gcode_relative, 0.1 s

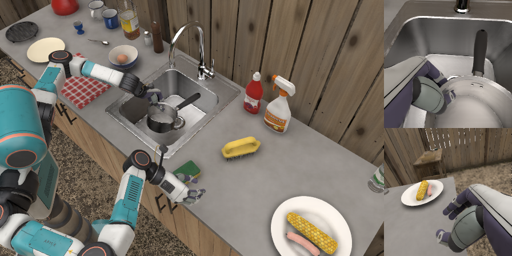R 598 -71 1077, 67 32 -67, 43 -90 0, 30, tips 15 25 122, 21 70 123, 4 70 123, -12 71 119, -28 72 108. L 456 428 896, 37 -43 -82, -32 -89 33, 0, tips 16 -45 120, 19 -58 122, 3 -55 123, -12 -51 117, -27 -56 107. Camera 592 -569 2079, 0 59 -80, 100 -4 -4

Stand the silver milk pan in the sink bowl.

T1 G91 G1 X-0.1 Y-0.1 Z0.0
T2 G91 G1 X-0.2 Y-0.4 Z-9.5
